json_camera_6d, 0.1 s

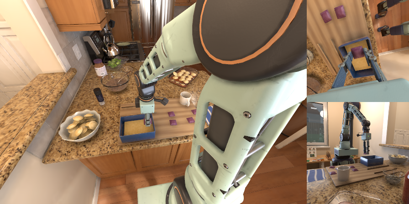R -32 95 633, -2 65 76, 11 76 -64, 42. Base. Camera 1552, 0 -73 -68
{"arm": {"position": [-0.032, 0.095, 0.633], "rotation": [0.994, -0.072, 0.082, 0.108, 0.758, -0.643], "gripper": 0.042}, "base": [0.000, 0.000, 0.000]}

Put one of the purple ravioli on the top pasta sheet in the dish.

{"arm": {"position": [-0.089, 0.091, 0.632], "rotation": [0.991, -0.088, 0.102, 0.132, 0.791, -0.597], "gripper": 0.040}, "base": [0.000, 0.000, 0.000]}
